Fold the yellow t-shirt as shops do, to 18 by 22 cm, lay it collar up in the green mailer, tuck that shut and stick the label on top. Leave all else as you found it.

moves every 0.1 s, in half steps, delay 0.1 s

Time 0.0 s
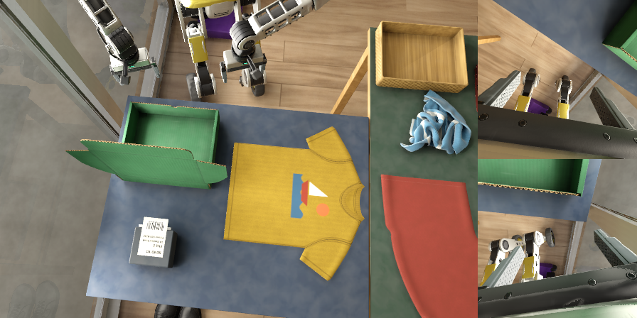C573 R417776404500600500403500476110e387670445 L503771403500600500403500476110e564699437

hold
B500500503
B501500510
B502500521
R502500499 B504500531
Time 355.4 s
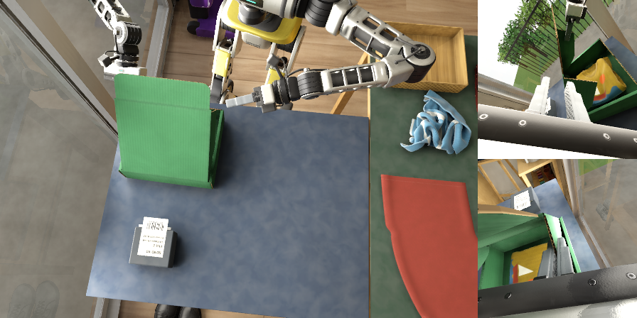C573 R413755365485556418403508523002e383725471 L492729360404528492521586547025e614717382

L490496514529510517500
L488496515529512517500
L486496514528512520500
L483498512528512520500
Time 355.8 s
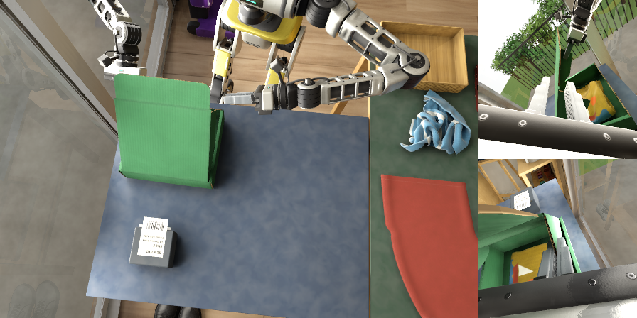C573 R413755365485556418403508523002e383725471 L490728362401515504514576563025e613724381

L482500509527510518500
L473498507519506512500
L464498506508504506497
L456500507
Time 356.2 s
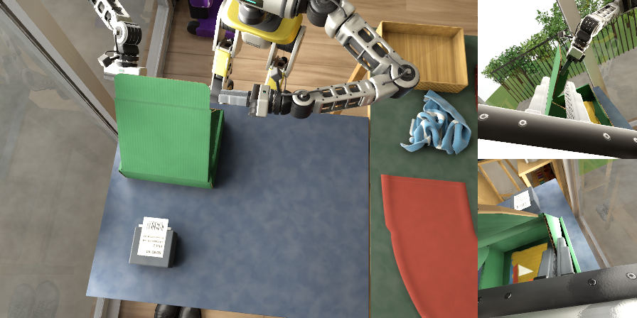C573 R413755365485556419403508523002e383725471 L486728365401501513510565575025e609732378

L453502506
L461500503
L473500501
hold
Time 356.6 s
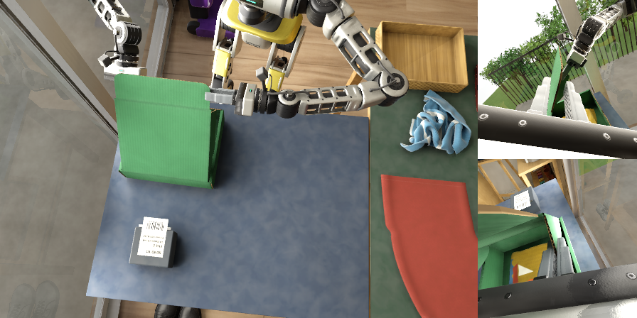C573 R413755365485556419403508523002e383725471 L477728366401501514511564576022e602732372

hold
L500500500
hold
L500500500501500502493
L504502501
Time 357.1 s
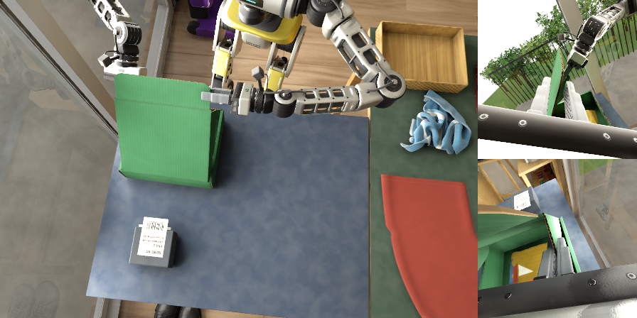C573 R413755365485556419403508523002e383725471 L475728366401501514511564576022e601732371

L506502500500498500488
L506500500
hold
L502500499
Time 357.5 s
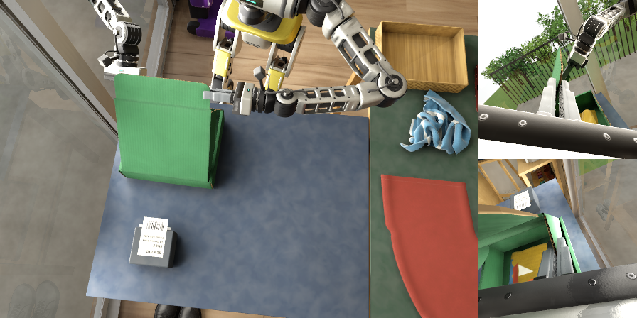C573 R413755365485556419403508523002e383725471 L476728366401500513510564576007e602732372

L499500498499500503493
hold
L499500498500500500500
hold
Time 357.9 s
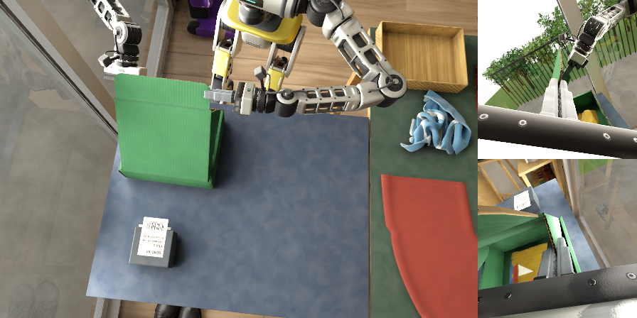C573 R413755365485556419403508523002e383725471 L476728366401499513509565575002e602733372

hold
R501502502502500499512
R500500506502500499515
R500494513
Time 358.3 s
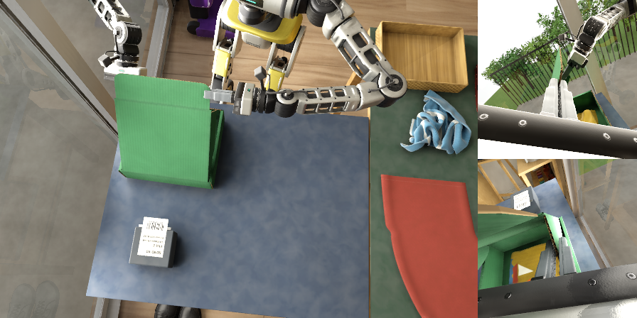C573 R413755365485556419403508523015e383725471 L476728366401500513510565576002e602732372

R500486519500500500503
R500482523
R499480528
R497480529
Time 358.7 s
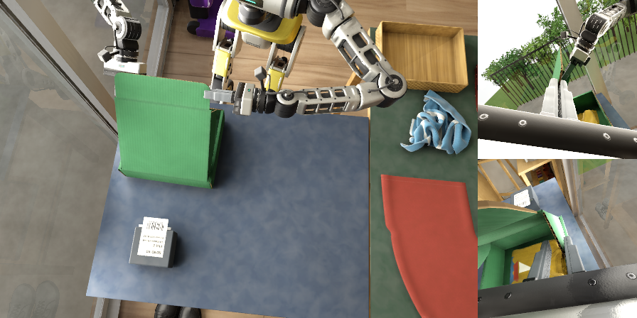C573 R413753369485557419403508523021e383725475 L476727366401499513510565575002e602733372

R495480527503500501500
R493480522509496501500
R490480519518490502494 L500502500
R484480514522488503500
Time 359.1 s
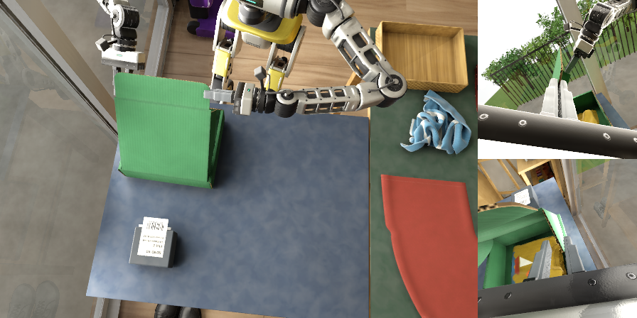C573 R413748375486559420403507522021e383723480 L476728366401500513510565575002e602732372

R481478513522488503497
R480478509520488503500
R479480507518488502500
R482486504513492502500
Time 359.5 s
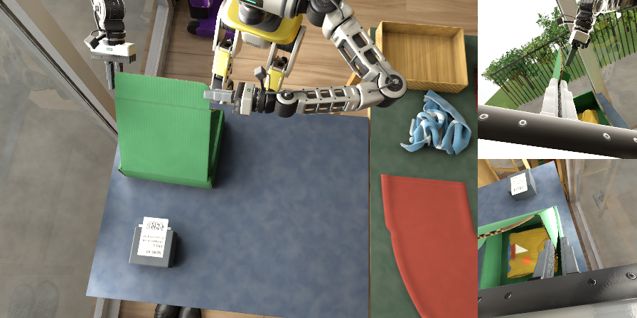C573 R409744378491570429401502514012e383720480 L476728366401499513510565575002e602733372

R488490502509496501500
R494496500504498501500
R497498499503498501503
hold
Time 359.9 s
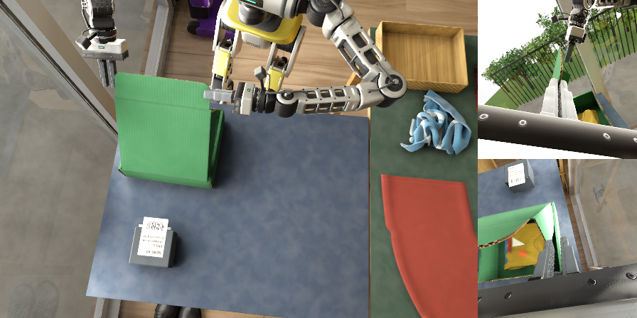C573 R406741378494575434400500510012e383719479 L476728366401500513510565575002e602732372

R500500500500500500495
hold
hold
hold
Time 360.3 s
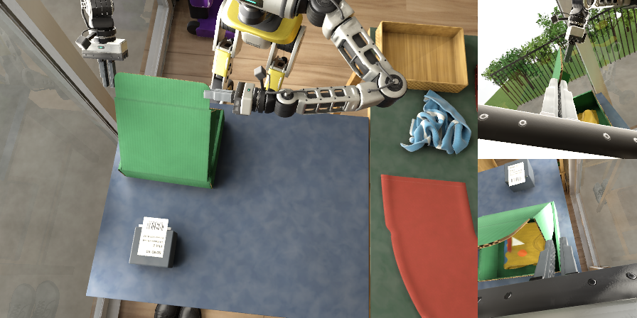C573 R406741378494575434400500509009e383719479 L476728366401500513510565575002e602732372

L500504500496500501500
L501506504490500501500
L500508506484500502500
R500500500500500500503 L501512508478500503500
R500500500500500500503 L501514510473500503500
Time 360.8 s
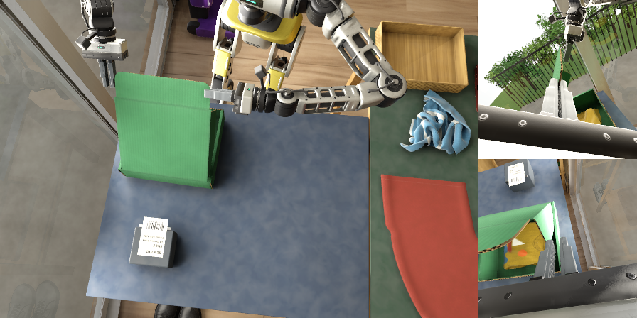C573 R406741378494575434400500509009e383719479 L476728367401500513509570571002e602733372

R499500498500500500495 L501516510470500504500
R499500498 L501516510467500503500
L501518510465500504500
L502516512465500504500
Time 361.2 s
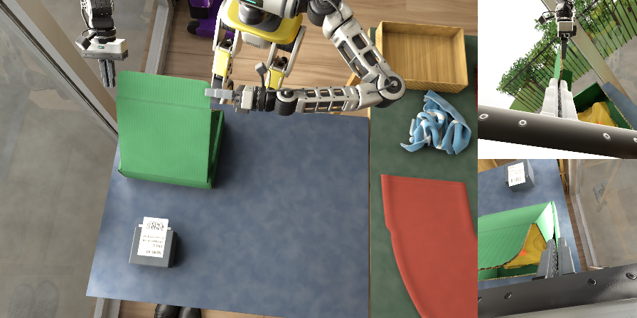C573 R406741378494575434400500509005e383719479 L477732369401500514508583556002e602736373

L502516512465500504500
L501516510466500506500
R500498500500500500495 L501520510466500506500
L501520510465500504500
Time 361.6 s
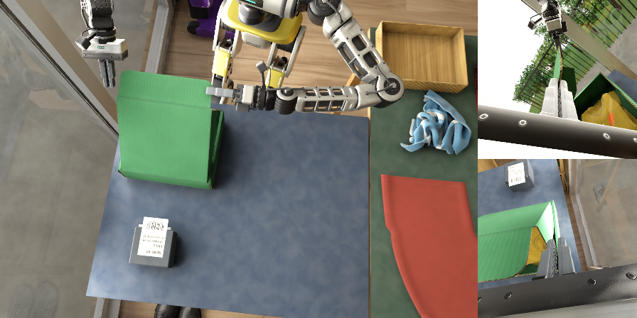C573 R406741378494575434400500509005e383719479 L477735372401500514505594535002e603740374

R500496500 L501520510465500504500
L501520508466500506500
R500498500 L501520508466500506500
R500498500 L501520508467500503500
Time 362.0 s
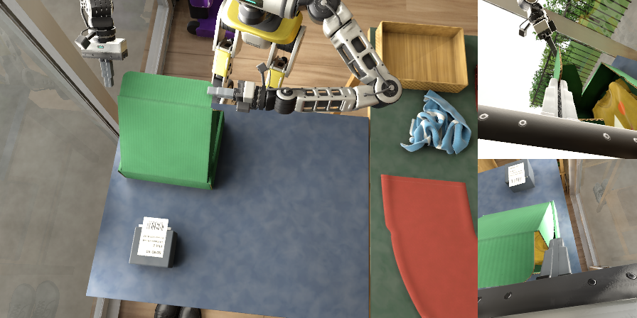C573 R406741378494575434400500509000e383719479 L478739374401500514502599511002e603744376

R500496500 L501520508467500503500
R500496500 L500522506466500506500
R502496499502500499500 L500524506466500506500
R502496499 L500524506467500503500
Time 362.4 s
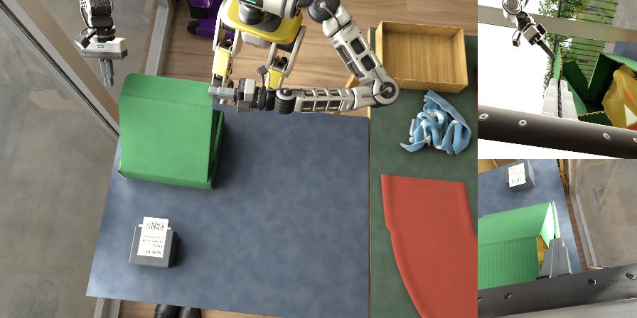C573 R406740378494575434400500509000e383719479 L478744375401500514498599488002e603749378

R502494499 L499522504467500503500
R502496499503500501500 L499522504466500506500
R502496499 L499524503466500506500
R504496501504500501500 L501524502467500503500
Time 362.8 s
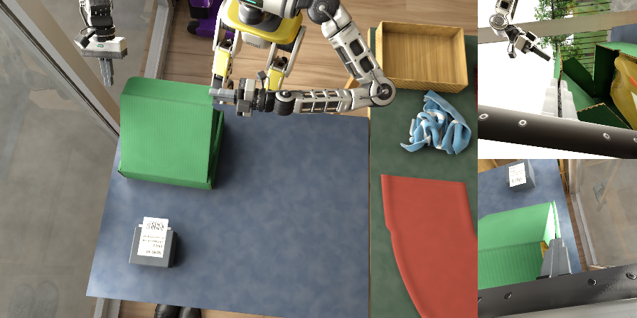C573 R406739378494576436400500509000e383718477 L478748377401500514495594465002e603754380

R504494501506500500500 L501522502467500503500
R508494497506500500500 L501522502468500505500
R509494497506500500500 L501524502466500506500
R512494498508500499500e502488480 L500524500465498504500
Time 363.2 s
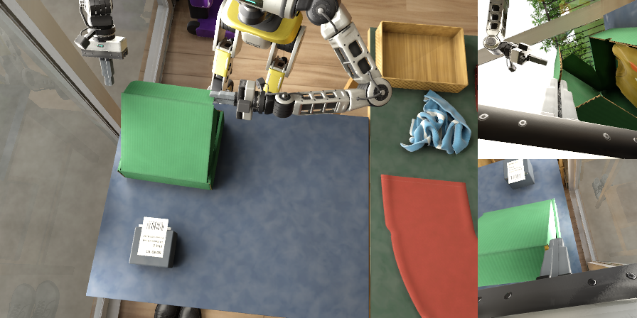C573 R407738378494579439400500509000e383717475 L478753377401500514492583445002e603760384

R514496497508500499500e502484482 L500524500465498504500
R518498496508500499500 L500524500468500505500
R520500495508502499500 L500524500468500505500
R528502495510500499500 L501526502467500503500
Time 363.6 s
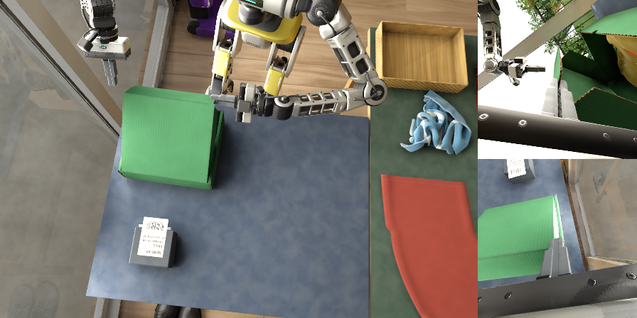C573 R410737378494582443400500509000e384715470 L478758377401500514490567427002e602765387

R538510493512500498500 L500528500467500503500
R546516492515500499500 L501530502467500503500
R550518491516500498500 L500528500467500503500
R548520492515500499500 L500526500470500504500
